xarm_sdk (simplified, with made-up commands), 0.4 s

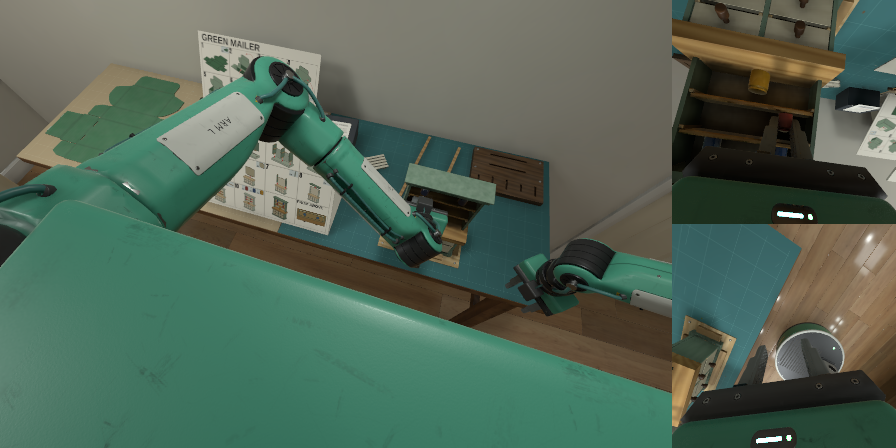R 423 -323 146, 1 0 -100, -77 -64 -1, 50. L 577 -53 192, 86 0 -52, 0 100 0, 18. Base. Camera 117 18 851, 44 15 -89, 32 -95 0
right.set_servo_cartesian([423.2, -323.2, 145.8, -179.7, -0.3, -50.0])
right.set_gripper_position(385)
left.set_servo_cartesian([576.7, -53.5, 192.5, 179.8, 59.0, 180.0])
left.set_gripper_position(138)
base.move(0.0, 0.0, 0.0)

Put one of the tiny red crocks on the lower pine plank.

right.set_servo_cartesian([423.1, -323.2, 145.8, -179.6, -0.3, -50.0])
left.set_servo_cartesian([581.9, -54.2, 192.3, 179.8, 59.0, 180.0])
left.set_gripper_position(0)
base.move(0.1, -0.1, 0.0)
